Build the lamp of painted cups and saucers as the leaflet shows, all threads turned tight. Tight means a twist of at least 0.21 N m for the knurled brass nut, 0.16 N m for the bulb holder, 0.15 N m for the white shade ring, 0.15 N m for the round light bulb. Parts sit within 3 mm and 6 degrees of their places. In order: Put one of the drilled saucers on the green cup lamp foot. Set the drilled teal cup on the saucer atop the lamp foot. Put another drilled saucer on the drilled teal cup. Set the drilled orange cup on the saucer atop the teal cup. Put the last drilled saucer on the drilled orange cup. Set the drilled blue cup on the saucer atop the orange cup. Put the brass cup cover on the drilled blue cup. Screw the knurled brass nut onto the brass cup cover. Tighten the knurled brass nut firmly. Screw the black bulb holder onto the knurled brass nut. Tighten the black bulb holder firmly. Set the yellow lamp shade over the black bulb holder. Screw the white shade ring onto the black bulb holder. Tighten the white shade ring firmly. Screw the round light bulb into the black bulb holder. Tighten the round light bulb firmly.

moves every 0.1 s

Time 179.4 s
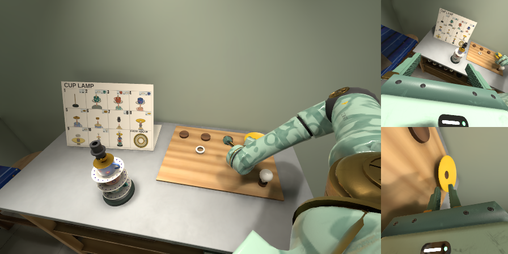C540 R562631373549551570528414542019e586551330 L391530247492552585600500510110e385548146 E461540

hold
hold
hold
R504506507
R507513514
R509514517
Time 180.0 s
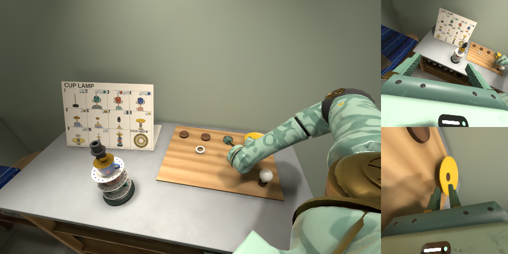C540 R563634376549551570529414542019e585552331 L391530247492552585600500510110e385548146 E461540

R509512515499500501500
R508509512
R507507509
R504504505
hold
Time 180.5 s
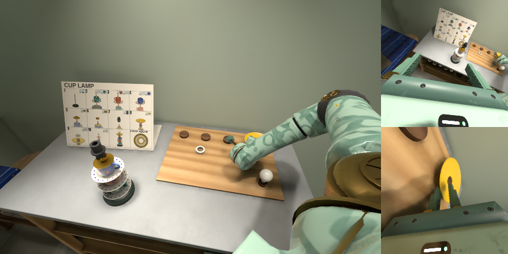C540 R567640382549552570529415543019e583553331 L391530247492552585600500510110e385548146 E461540

hold
R500499500500500500480
hold
hold
hold
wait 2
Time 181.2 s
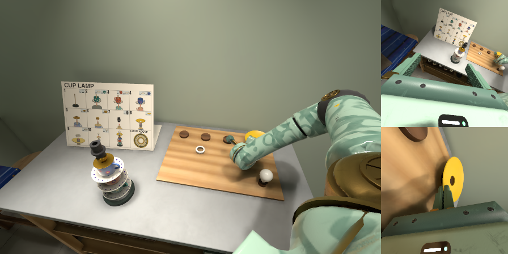C540 R567639382549552570529415543001e583553331 L391530247492552585600500510110e385548146 E461540

R500486499
R498473498
R488467493
R477466488
R467470484
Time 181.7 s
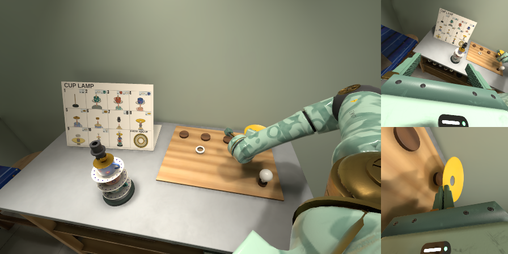C540 R562626379549552570530415543001e588549329 L391530247492552585600500510110e385548146 E461540

R461475481
R458478480
R458478480e470500517
R458478479
R458477479
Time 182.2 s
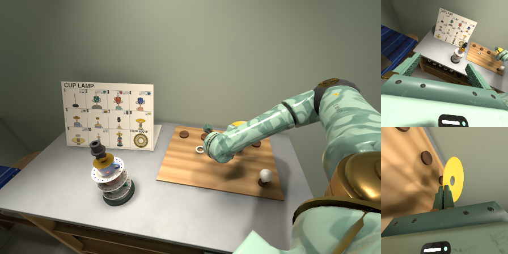C540 R542614369549552570529415543001e576549336 L391530247492552585600500510110e385548146 E461540

R457478479e454488519
R457479479e445476519
R460479482500495499500e449472513
R463481484500489499500e463475508
R466483486500485500500e472483503
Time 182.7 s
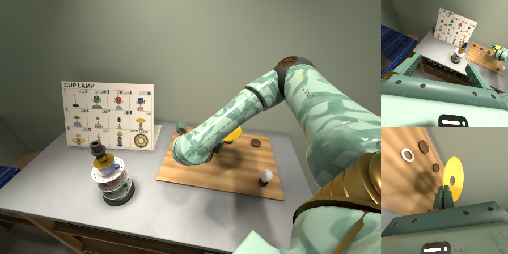C540 R520603358545552573526415545001e553538343 L392531247492552585600500510110e385548146 E461540

R467484487500483500500e479483502
R467484487499482500500e482488500
R467484486499482500500e490495501
R467484486500482501500e490498500
R467484487500482501500e487492499
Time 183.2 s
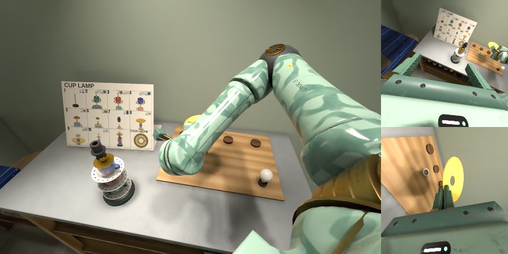C540 R501594351519553583510415552001e544533343 L392530247492552585600500510110e385548146 E461540

R467484486500481500500
R467484485499481500500
R467484486499482500500
R467484486500482500500
R467484485500481501500
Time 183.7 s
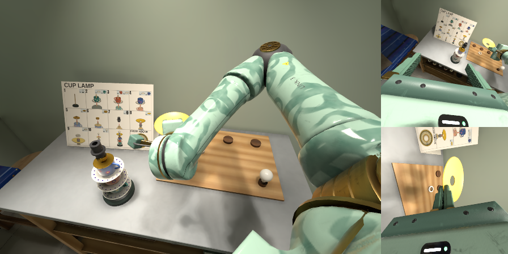C540 R482585343489554583492416554001e539532343 L391530247492552585600500510110e385548146 E461540

R467484484500481501500
R467485484500482500500
R467486483499482500500
R466488483499481500500
R465492483500481500500
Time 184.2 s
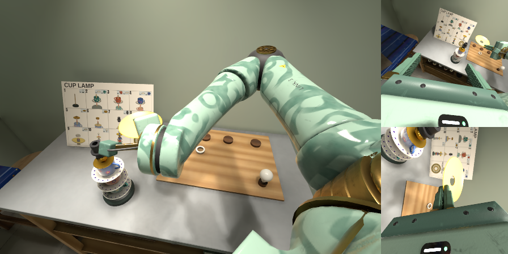C540 R462577332459555572472417548001e536534343 L392530247492552585600500510110e385548146 E461540

R465496482500481501500
R465498482499481501500
R465500481499481500500
R468502482500483500500
R477509487500489501500
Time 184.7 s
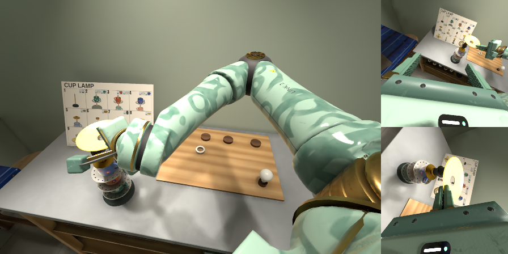C540 R443576322437556554457417536001e530537343 L392530247492552585600500510110e385548146 E461540

R487514493
R495511497
hold
hold
hold
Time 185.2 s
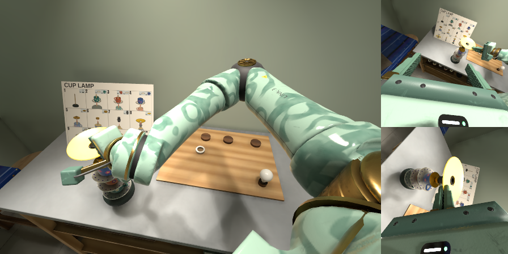C540 R439581320435555551456417534001e528541342 L391530247492552585600500510110e385548146 E461540

R498499504
R496500508
R496501508
R498502505
R499502502
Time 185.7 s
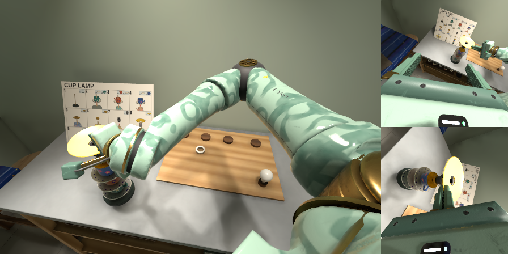C540 R438581323435556551456417534001e528541342 L392530247492552585600500510110e385548146 E461540

R500502501
R500502500
R500502500
R501502499
hold
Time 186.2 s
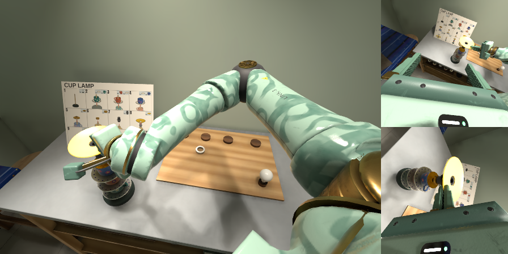C540 R438582323434555552457416534001e528542342 L391530247492552585600500510110e385548146 E461540

hold
hold
R500499500
R500498500
hold
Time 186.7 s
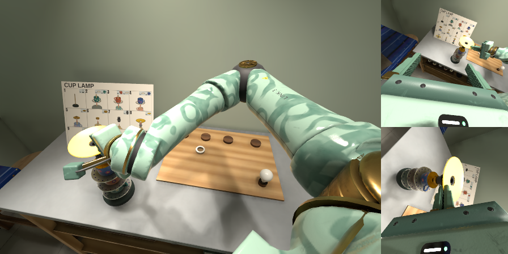C540 R438582323434555551457417534001e528541342 L392530247492552585600500510110e385548146 E461540

hold
hold
R500500500
R500501500
R501503499
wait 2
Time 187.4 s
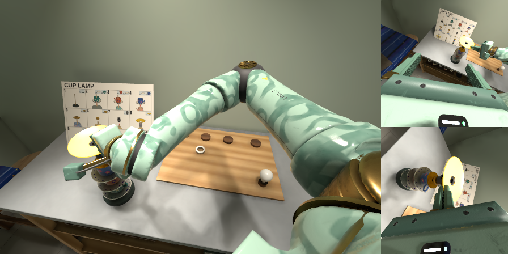C540 R437582324434555552457416534001e528542342 L391530247492552585600500510110e385548146 E461540

hold
R501500499
R501498499
hold
hold
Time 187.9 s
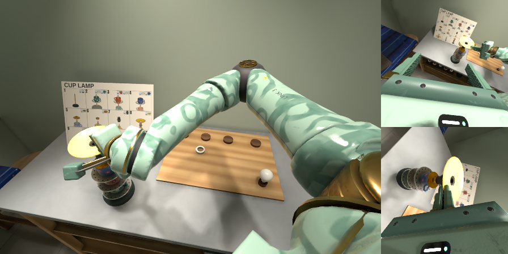C540 R438582323435556551456417534001e528541342 L392530247492552585600500510110e385548146 E461540

hold
R500500500
R500502500
R500503499
hold
R501500500
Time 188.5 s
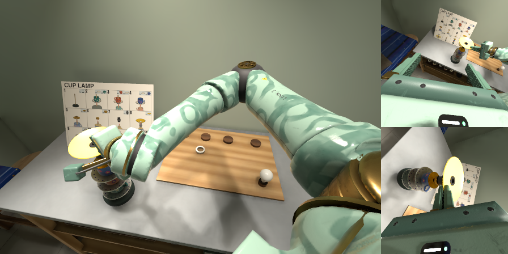C540 R438583323435556551456417534001e528542342 L392530247492552585600500510110e385548146 E461540

hold
hold
R500506499
R500513499
R500513500
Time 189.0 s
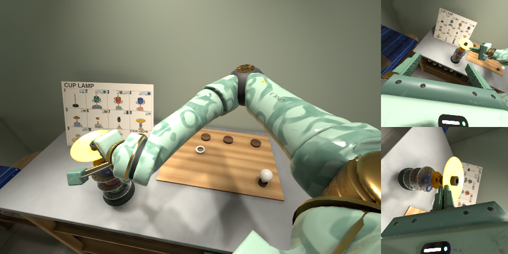C540 R438587323435556551456417534001e528544342 L392530247492552585600500510110e385548146 E461540

R501509500
R501505500
hold
R500500500
hold
R500500500500500500514
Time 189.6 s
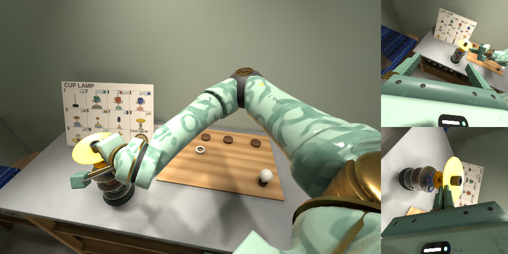C540 R438589323434555551457417534001e528546342 L391530247492552585600500510110e385548146 E461540

hold
hold
hold
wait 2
R509493493
R518485486498501500500
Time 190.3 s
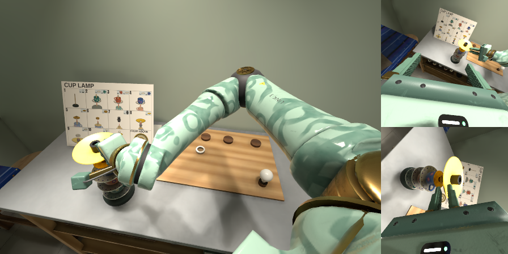C540 R440587321435556551457417535015e529545342 L392530247492552585600500510110e385548146 E461540

R522478483493504500500
R524477484487507500540
R528487498484509499540
R531500513483511499540
R530511523484511499513
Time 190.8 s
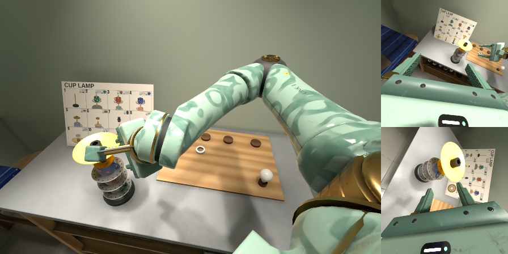C540 R453580320442567545462428558057e540539344 L391530247492552585600500510110e385548146 E461540

R527517528485511499500
R526519529485512498500
R525519529485512498500
R525520529486512498500
R525519530487513498500
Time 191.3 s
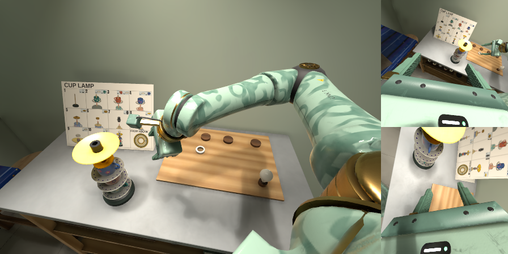C540 R467591336453581536477449583061e561543342 L391530247492552585600500510110e385548146 E461540

R525519530487514498500
R525519529487514497500
R526519529487514496500
R525518529488514496500
R525518529489514496500
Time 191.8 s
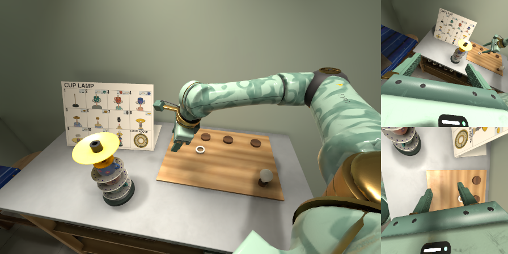C540 R482603354469592524501475597061e572544338 L391530247492552585600500510110e385548146 E461540

R525519529489514496500
R525519529490515496500
R526518529490515495500
R526519529490515494500
R525520528491516494500
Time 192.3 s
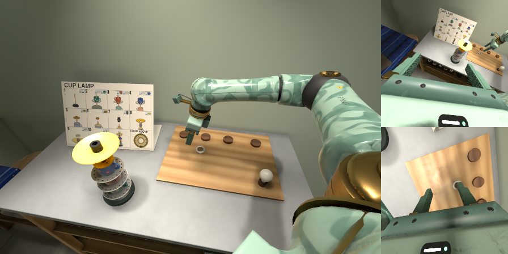C540 R496614370483598512528493596061e573546338 L391530247492552585600500510110e385548146 E461540

R523522526492516494500
R521526524493515493500
R517532518493516492500e480507506
R512535511494515493500
R506530506496511494500
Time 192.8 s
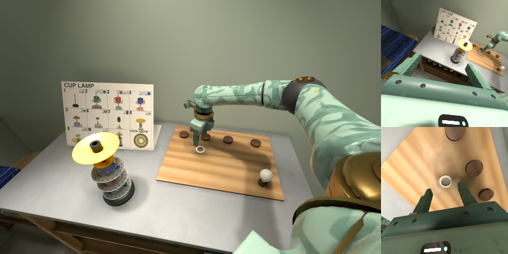C540 R506630380498600501554500584061e564550340 L392530247492552585600500510110e385548146 E461540

R503523501497508496500
R501512499
hold
hold
hold
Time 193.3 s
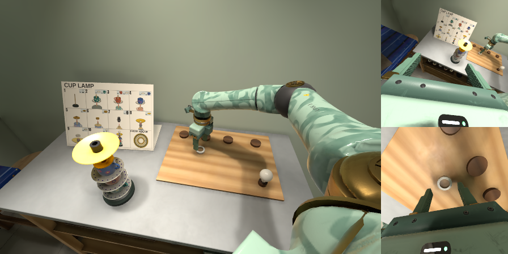C540 R506635380500600499558500582061e560553341 L391530247492552585600500510110e385548146 E461540

R500507501
R501514501
R501517500
R500515499
R500511499
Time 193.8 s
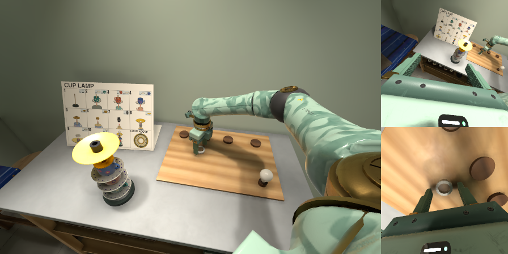C540 R506642380500600499558501582061e558556340 L391530247492552585600500510110e385548146 E461540

R500507500
R500504500
hold
hold
R500499499500500500460
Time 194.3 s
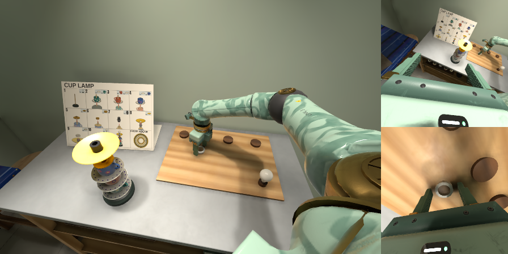C540 R506644380500600499558500582061e558557340 L391530247492552585600500510110e385548146 E461540

R500499500500500500460
R500499500500500500460
R500500500500500500490
R500500500500500500490
R500500499500500500490
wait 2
